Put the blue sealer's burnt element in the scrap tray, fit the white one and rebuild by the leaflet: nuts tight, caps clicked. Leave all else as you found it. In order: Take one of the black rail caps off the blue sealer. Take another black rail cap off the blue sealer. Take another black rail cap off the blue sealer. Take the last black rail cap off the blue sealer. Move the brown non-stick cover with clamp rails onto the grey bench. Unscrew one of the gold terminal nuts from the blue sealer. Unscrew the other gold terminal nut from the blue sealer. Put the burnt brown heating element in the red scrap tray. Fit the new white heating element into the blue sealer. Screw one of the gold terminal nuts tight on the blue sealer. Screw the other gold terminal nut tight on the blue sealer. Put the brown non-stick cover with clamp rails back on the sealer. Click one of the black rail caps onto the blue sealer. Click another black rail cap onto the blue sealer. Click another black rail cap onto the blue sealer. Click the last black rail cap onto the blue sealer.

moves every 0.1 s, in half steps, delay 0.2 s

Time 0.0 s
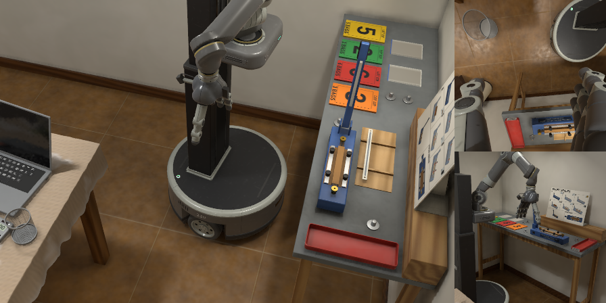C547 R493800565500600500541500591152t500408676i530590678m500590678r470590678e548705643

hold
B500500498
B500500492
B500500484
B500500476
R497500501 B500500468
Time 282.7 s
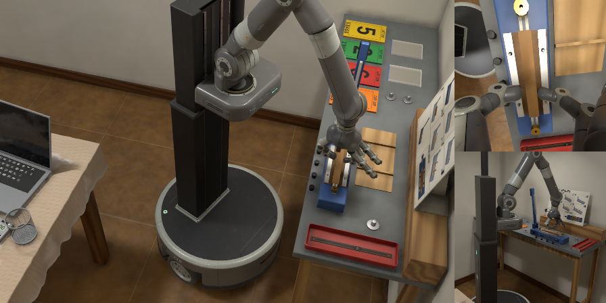C547 R605846566508599508589497455022t500476658i530623658m500522660r470625657e551699593

R475502486499530502500i500505496
R485504493499514502500i500502498
hold
R500500500
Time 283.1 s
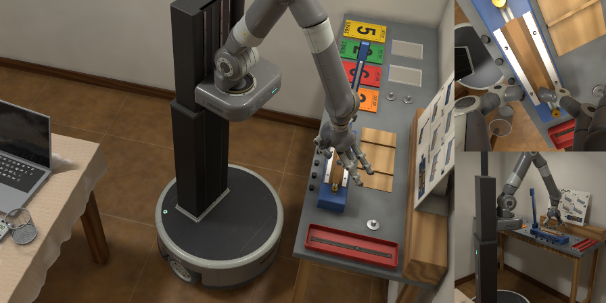C547 R599845563508600504571497429022t500476658i530625656m500522660r470624657e548697597

Ri500502498
Rt500499500
Rt500492508m500508507
Rt500474519m500529518
Rt500449520m500546519
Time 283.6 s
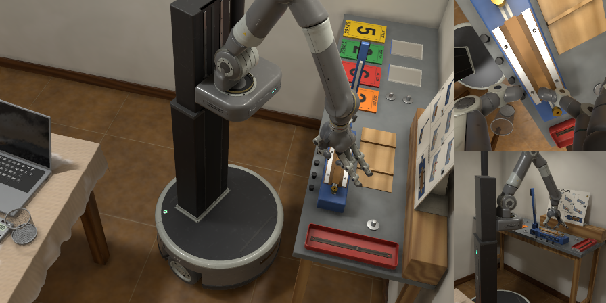C547 R599845563507600504570498429023t500476658i530623659m500522660r470624657e548697597

Rt500446511m500552510
Rt500457500
Rt500475496m500523497
hold
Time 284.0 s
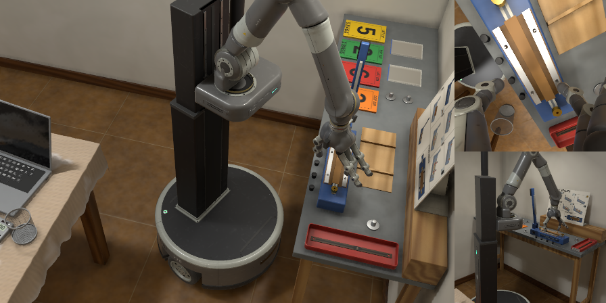C547 R599845563507600504571498429112t500432680i530623659m500568681r470624657e548697597

hold
R497492498t500503499i500502498m500497499
R493486496500504500500t500512500m500488500
R488484492500510500500
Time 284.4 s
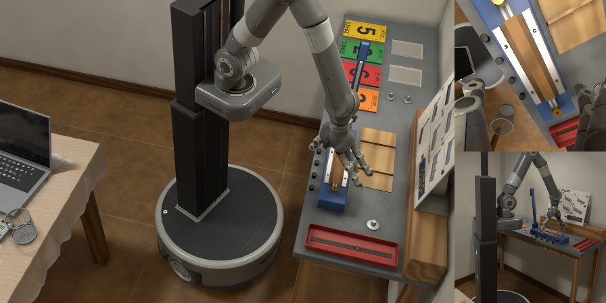C547 R599845563507600504571498429152t500407676i530623659m500590678r470624657e548697597

R482488491500516500500t500510499m500489499
R477492487499524502500t500508499m500490499
R474494485501532503500t500507499m500489499
R475496484501536503500t500506500m500488500
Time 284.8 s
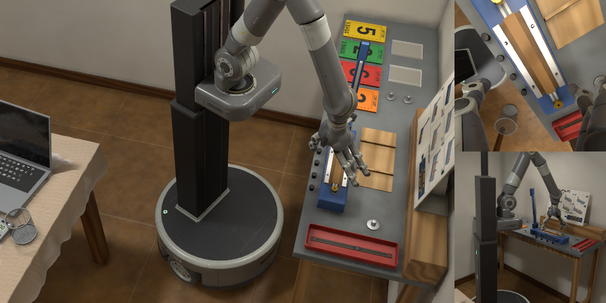C547 R597842562508600503565497424134t500420676i530622660m500577679r470624657e545695599

R473500483498540503500t500507500m500487500
R473504483498542503500t500508500m500487500
R475506486499542504500t500508500m500487500
R478512486499542504500t500509500m500487501
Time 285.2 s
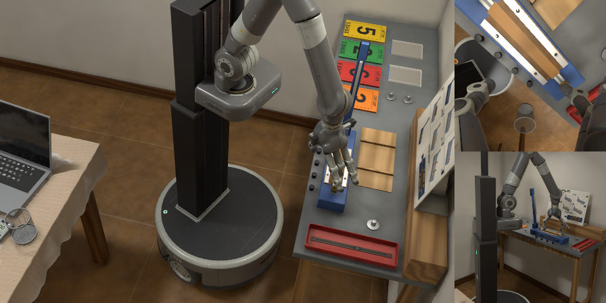C547 R591841558507600501542498409111t500428676i530622660m500562678r470624657e544694601

R482518488501542503500t500509500m500488501
R485524490501542503500t500510500m500488500
R488528492499542504500t500510500m500488500
R492530495499540504500t500510500m500487500
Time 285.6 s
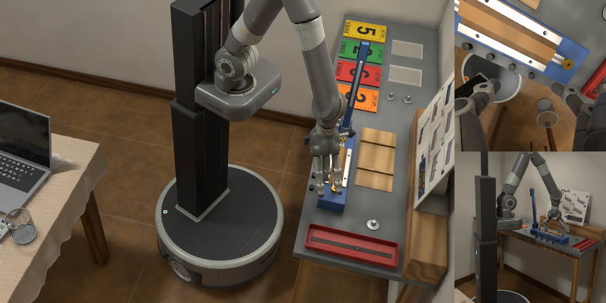C547 R586844555504600500511499401086t500437676i530622660m500546678r470624657e546695600

R493530496501540503500t500510500m500487500
R495532497502536501500t500511500m500494500
R497532498500532500500t500512500m500495500
R498530499499526502500t500512500
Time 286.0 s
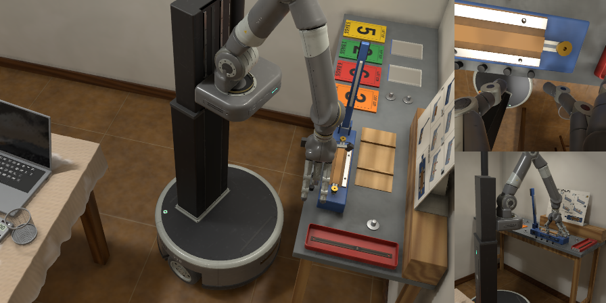C547 R584850554501600499479500402059t500448676i530622660m500531679r470624657e552698598

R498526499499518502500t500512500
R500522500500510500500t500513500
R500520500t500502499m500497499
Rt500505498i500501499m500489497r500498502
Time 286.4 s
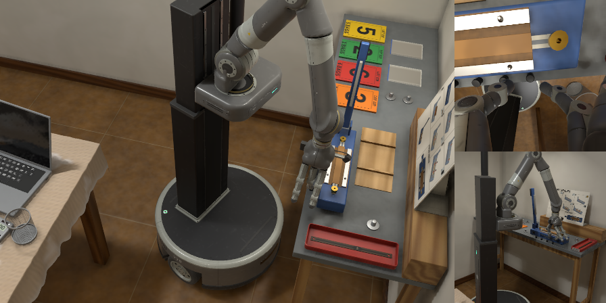C547 R583857553500600499459499409041t500461676i530622660m500526678r470624657e558702595

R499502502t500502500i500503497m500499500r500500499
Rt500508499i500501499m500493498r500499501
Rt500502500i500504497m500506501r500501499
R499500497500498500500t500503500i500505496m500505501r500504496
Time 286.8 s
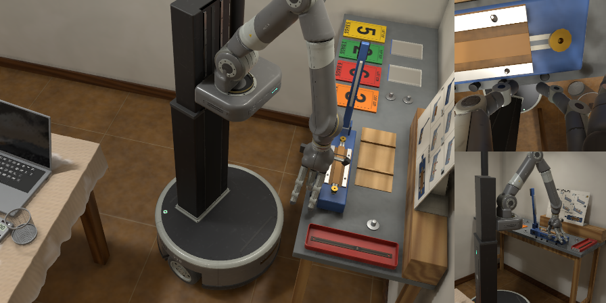C547 R583860553500600500458500409028t500468675i530621660m500520677r470623658e560703594

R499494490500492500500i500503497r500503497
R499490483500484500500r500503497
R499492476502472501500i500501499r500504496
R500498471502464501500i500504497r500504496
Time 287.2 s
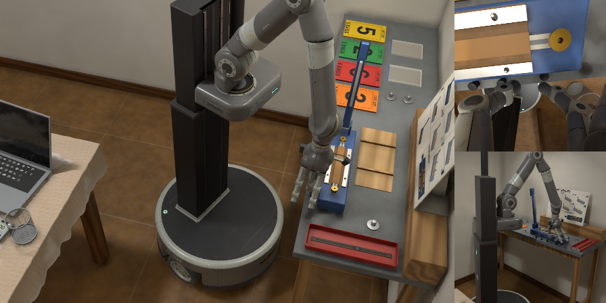C547 R583859552500600499460500408029t500472675i530624657m500525678r470622659e559703593

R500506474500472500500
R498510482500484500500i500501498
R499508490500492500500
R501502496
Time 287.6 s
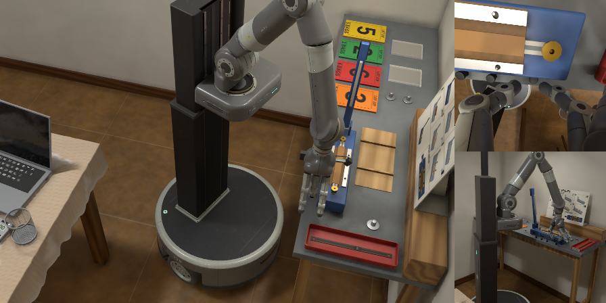C547 R583859547500600500481500402029t500472675i530624657m500525678r470622659e558704589

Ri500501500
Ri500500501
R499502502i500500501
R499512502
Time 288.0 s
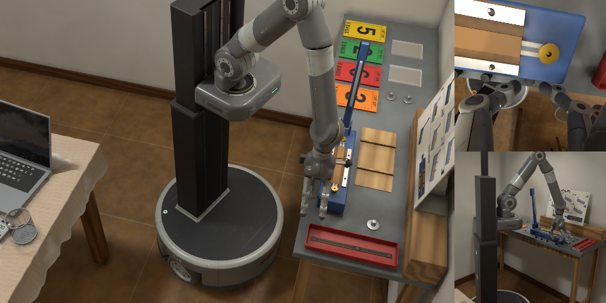C547 R583860545500600500485500401029t500472675i530625656m500525678r470622659e558705588

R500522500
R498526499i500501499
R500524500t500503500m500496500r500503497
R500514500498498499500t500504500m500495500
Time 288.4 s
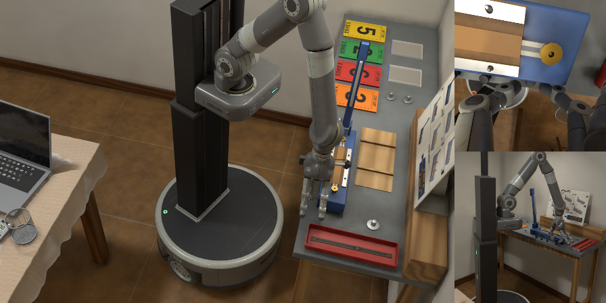C547 R583862545500600500485500401029t500472675i530623658m500525678r470622659e559706586

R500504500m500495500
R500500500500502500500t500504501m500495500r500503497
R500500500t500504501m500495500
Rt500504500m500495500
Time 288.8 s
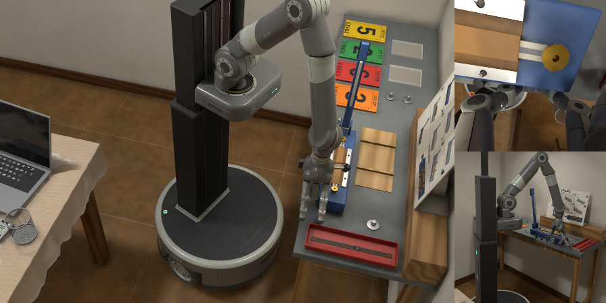C547 R583866545500600500486500401022t500476675i530623658m500521678r470621660e561708584

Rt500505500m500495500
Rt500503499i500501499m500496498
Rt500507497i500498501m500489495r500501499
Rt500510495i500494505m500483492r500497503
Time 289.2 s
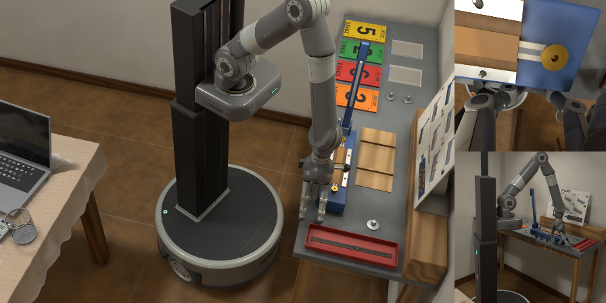C547 R583866545500600500484500401015t500479676i530623658m500517679r470621661e561708584

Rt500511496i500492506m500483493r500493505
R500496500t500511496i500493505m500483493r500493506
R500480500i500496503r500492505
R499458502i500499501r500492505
